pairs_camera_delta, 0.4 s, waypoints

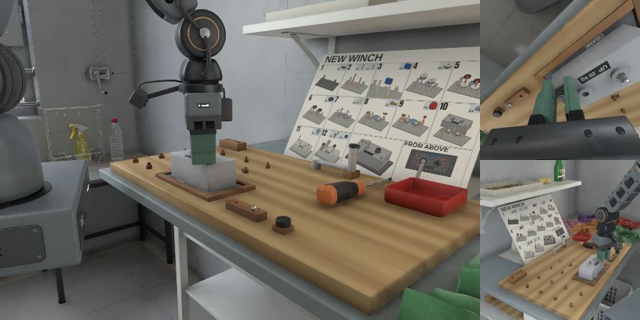R -61 -8 599, 1 97 24, -17 -23 96, 14. Camera 219, 0 -97 -24

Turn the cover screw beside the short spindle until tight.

position x=+7 y=+2 z=-8 rotation rx=-0.1 ry=-51.4 rz=-12.5
